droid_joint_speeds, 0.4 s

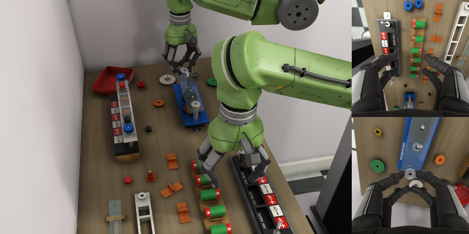R joints 19 -4 19 92 130 134 95, 431 -313 90, 0 1 -100, 96 28 0, 19, tips 19 -18 146, 18 17 146, -18 7 142, -18 -7 142. L joints -5 -26 57 79 126 141 -49, 421 165 150, -1 0 -100, 100 1 -1, 56, tips 18 36 147, 18 -36 147, -18 -36 147, -18 36 147. Torso joints 829. Base. Camera 587 585 683, -11 -74 -66, -98 17 -3

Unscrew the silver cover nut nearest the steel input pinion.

[-0.07, -0.04, 0.17, -0.17, 0.06, -0.07, -1.75, 0.97, 0.000, 0.005, -0.002, 0.000, -0.006, -0.003, 0.000, -0.003, -0.004, 0.000, 0.006, -0.004, 0.00, 0.00, 0.00, 0.00, 0.00, 0.00, 0.00, 0.55, 0.000, 0.000, 0.000, 0.000, 0.000, 0.000, 0.000, 0.000, 0.000, 0.000, 0.000, 0.000, 0.000, 0.000, 0.000, 0.000]
